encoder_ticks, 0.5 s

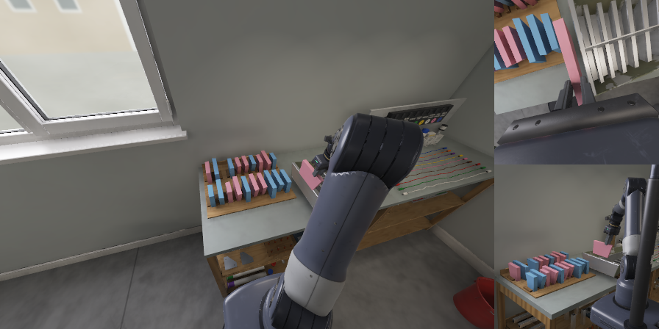R joints 43 30 81 13 59 -49, 454 -315 249, 27 1 -96, 1 -100 -1, 18. Torso joints 576. Base. Camera 22 130 760, 73 -20 -65, -26 -97 0
2542,2390,2966,2192,2718,1488,18,576,0,0,2048

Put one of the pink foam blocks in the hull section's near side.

2641,2422,2957,2207,2712,1383,16,576,0,0,2048
